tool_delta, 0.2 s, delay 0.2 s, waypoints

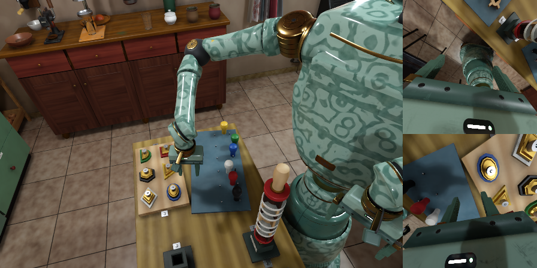R -86 716 529, -1 100 0, -100 -1 6, 50. L 325 590 242, -3 100 -2, -63 0 78, 110. Base. Camera 810, -4 70 71, 100 6 0

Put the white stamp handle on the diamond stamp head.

R454413489501500420500 L500500501501501500500 B500500501
